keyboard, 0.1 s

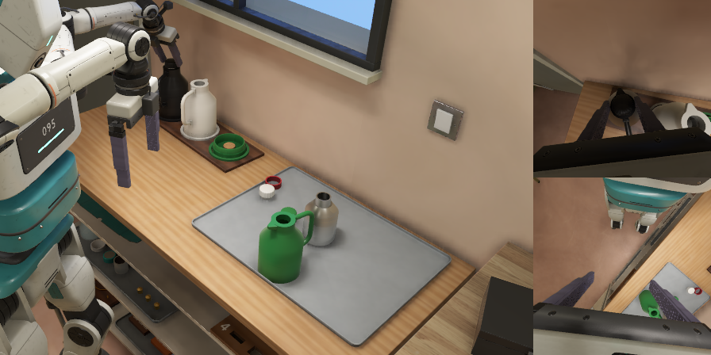R -225 673 985, 0 100 0, 25 0 97, 128. L -297 881 1941, 21 88 43, 90 0 -44, 57. Base. Camera 1107, 3 58 82, 100 -5 0

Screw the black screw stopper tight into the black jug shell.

L> s1 q9
